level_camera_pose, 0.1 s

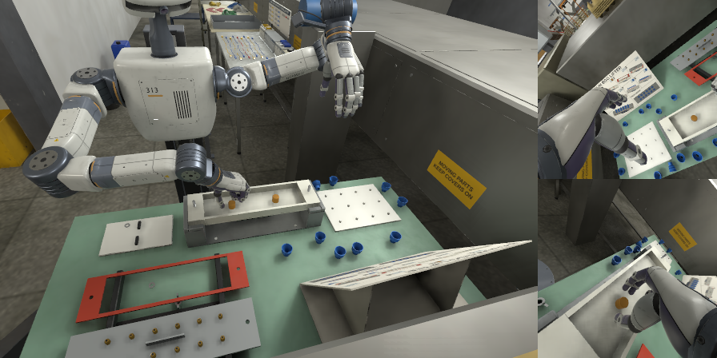R -84 584 568, 0 100 0, 83 0 56, 45, tips 15 17 125, 24 77 126, 7 77 125, -10 39 63, -21 39 57. L 177 288 649, 0 100 0, -24 0 97, 96, tips 15 12 123, 21 -106 124, 4 -106 125, -13 -107 122, -28 -104 102. Base. Camera 690, 3 65 76, 100 -5 0
R479646392500600500583500556045t500500500i500500500m500500500r500500500l500500500 L544572412500600500476500597096t500500500i500500500m500500500r500500500l500500500 B500500500

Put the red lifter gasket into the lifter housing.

R477638390500600500584500555054t500495500i500504500m500504500r500500502l501500502
